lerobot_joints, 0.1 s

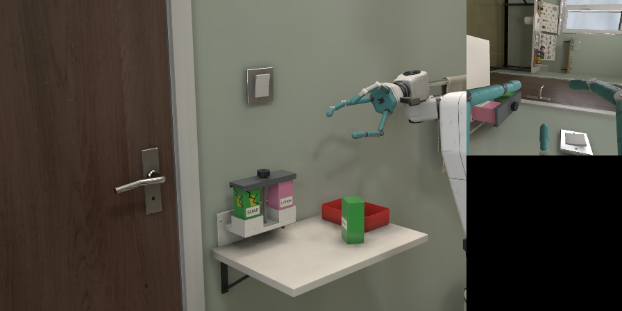R joints 98 70 -101 114 -9 51 113, 460 -42 1114, -11 98 -17, 43 20 88, 86, tips 0 -48 200, 43 25 200, -43 25 200. Torso joints 275. Camera -567 992 1351, 81 -55 -22, -57 -82 -3
{"j1.pos": 97.7, "j2.pos": 70.2, "j3.pos": -101.5, "j4.pos": 114.0, "j5.pos": -9.5, "j6.pos": 51.3, "j7.pos": 113.0, "grip.pos": 49, "thumb_x.pos": 0.0, "thumb_y.pos": -48.0, "thumb_z.pos": 199.8, "index_x.pos": 43.5, "index_y.pos": 25.3, "index_z.pos": 199.8, "middle_x.pos": -43.5, "middle_y.pos": 25.3, "middle_z.pos": 199.8, "t1.pos": 275.3}

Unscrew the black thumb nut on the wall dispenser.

{"j1.pos": 89.6, "j2.pos": 66.3, "j3.pos": -99.2, "j4.pos": 120.9, "j5.pos": 4.5, "j6.pos": 35.0, "j7.pos": 113.4, "grip.pos": 38, "thumb_x.pos": 0.0, "thumb_y.pos": -36.0, "thumb_z.pos": 199.8, "index_x.pos": 33.5, "index_y.pos": 19.3, "index_z.pos": 199.8, "middle_x.pos": -33.5, "middle_y.pos": 19.3, "middle_z.pos": 199.8, "t1.pos": 275.4}
